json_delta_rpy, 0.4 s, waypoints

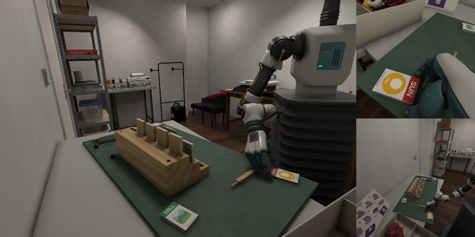R 415 -254 28, 19 46 -86, 93 -37 1, 43, tips 14 7 124, 15 86 125, 6 43 74, -10 40 66, -22 39 59. Base. Camera 1031 -403 387, -92 -27 -29, -27 96 -4

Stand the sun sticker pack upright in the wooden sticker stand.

{"arm": {"position": {"x": -0.9, "y": -0.3, "z": -4.0}, "rotation": {"roll": 0.0, "pitch": -0.3, "yaw": -0.8}, "thumb": {"thumb_x": 0.3, "thumb_y": 0.7, "thumb_z": 0.0}, "index": {"index_x": 0.0, "index_y": 0.5, "index_z": 0.0}, "middle": {"middle_x": 0.0, "middle_y": 0.2, "middle_z": -0.6}, "ring": {"ring_x": 0.0, "ring_y": 0.0, "ring_z": -1.4}, "little": {"little_x": 0.5, "little_y": 0.3, "little_z": -0.1}}, "base": {"forward": 0.2, "left": 0.6, "turn_left": 0.0}}
